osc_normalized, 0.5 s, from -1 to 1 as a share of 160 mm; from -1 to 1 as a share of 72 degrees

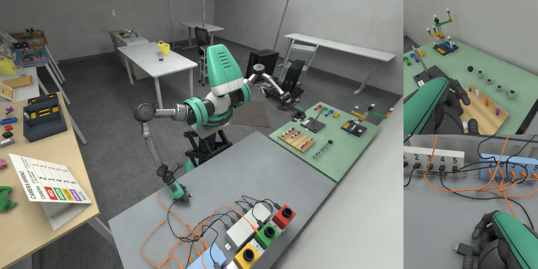R 341 -455 798, 15 48 -87, 95 -31 0, 17, tips 17 25 106, 17 69 107, 7 44 74, -10 40 66, -21 39 60. L 440 470 990, 44 -20 -88, -42 -91 0, 14, tips 17 -27 107, 17 -68 108, 6 -43 74, -10 -40 66, -21 -39 59. Base. Camera 773 -707 1748, -58 46 -68, 61 79 2

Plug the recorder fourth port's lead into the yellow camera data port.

[0.019, 0.024, -0.071, 0.002, 0.002, 0.010, 0.65, 0.000, 0.000, 0.000, 0.000, 0.000, 0.000, 0.000, 0.000, 0.000, 0.000, 0.000, 0.000, 0.000, 0.000, 0.000, 0.000, 0.000, 0.000, 0.000, 0.000, 0.000, 0.72, 0.000, 0.000, 0.000, 0.000, 0.000, 0.000, 0.000, 0.000, 0.000, 0.000, 0.000, 0.000, 0.000, 0.000, 0.000, 0.000, 0.000, 0.000]
